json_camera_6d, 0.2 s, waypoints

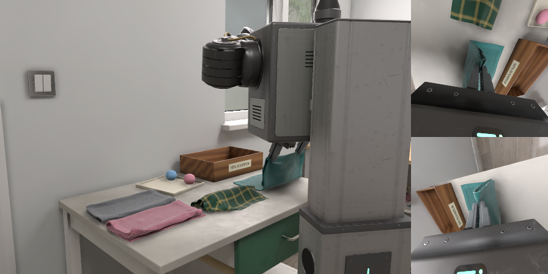R 393 56 1441, -28 80 53, 60 58 -55, 4. L 254 77 1309, -27 86 43, -63 -49 60, 6. Base. Camera 410, 0 -99 -15
{"right": {"position": [0.393, 0.056, 1.441], "rotation": [0.751, -0.164, 0.639, 0.598, 0.579, -0.554], "gripper": 0.004}, "left": {"position": [0.254, 0.077, 1.309], "rotation": [-0.727, 0.107, -0.678, -0.631, -0.493, 0.598], "gripper": 0.006}, "base": [0.000, 0.000, 0.000]}

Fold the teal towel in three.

{"right": {"position": [0.394, 0.067, 1.443], "rotation": [0.749, -0.166, 0.641, 0.613, 0.540, -0.577], "gripper": 0.000}, "left": {"position": [0.254, 0.088, 1.310], "rotation": [-0.727, 0.106, -0.679, -0.643, -0.452, 0.618], "gripper": 0.004}, "base": [0.000, 0.000, 0.000]}
